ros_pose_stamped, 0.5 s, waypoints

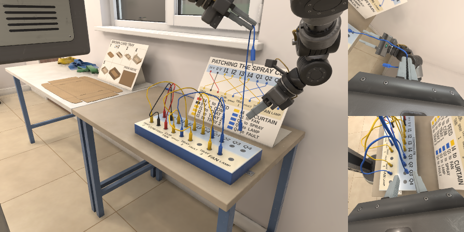R 592 -288 917, -11 63 -77, 99 17 0, 36. L 550 -260 1176, 57 -65 -50, 25 -44 86, 2. Base. Camera -83 -601 1208, 65 64 -40, 70 -71 1
right_pose: {position: {x: 0.5923, y: -0.2879, z: 0.9168}, orientation: {x: -0.605, y: -0.719, z: -0.222, w: 0.261}}
right_gripper: {position: 0.0361}
left_pose: {position: {x: 0.5502, y: -0.2602, z: 1.1763}, orientation: {x: 0.824, y: 0.265, z: 0.201, w: 0.460}}
left_gripper: {position: 0.0024}
base: {forward: 0.0000, left: 0.0000, turn_left: 0.000}

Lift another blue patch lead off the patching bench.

right_pose: {position: {x: 0.5922, y: -0.2878, z: 0.9168}, orientation: {x: -0.605, y: -0.719, z: -0.222, w: 0.261}}
left_pose: {position: {x: 0.5502, y: -0.2602, z: 1.1764}, orientation: {x: 0.823, y: 0.265, z: 0.201, w: 0.460}}
left_gripper: {position: 0.0003}
base: {forward: 0.0001, left: 0.0000, turn_left: 0.000}
